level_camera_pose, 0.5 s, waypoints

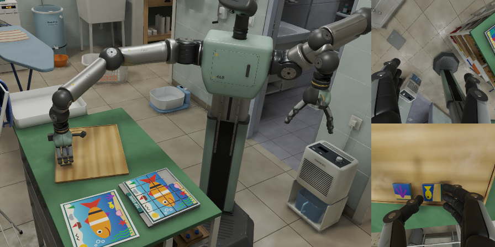R -460 954 1269, -3 99 12, 33 12 -94, 39, tips 0 -29 145, 23 27 147, 0 27 147, -23 28 147. L 491 621 1106, 0 100 0, -98 0 20, 126, tips 0 76 145, 23 -74 147, 0 -74 147, -23 -74 147. Base. Camera 1003, 4 51 86, 100 -7 0
R385738567497599512533512406039t500500500i500500500m500500500r500500500 L623655527500600500402500520126t500500500i500500500m500500500r500500500 B500500500

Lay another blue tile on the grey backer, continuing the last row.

R385743567497599513531513406039
